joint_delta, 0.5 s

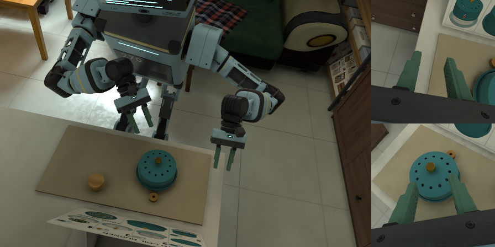R joints 99 -1 -55 102 -131 87 29, 497 152 215, 44 59 -68, 81 -59 1, 44. L joints 53 71 -4 123 -124 84 40, 520 448 174, 70 11 -70, 16 -99 0, 34. Torso joints 398. Base. Camera 1112 364 1067, -63 -7 -78, -28 95 14

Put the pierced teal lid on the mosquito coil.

done
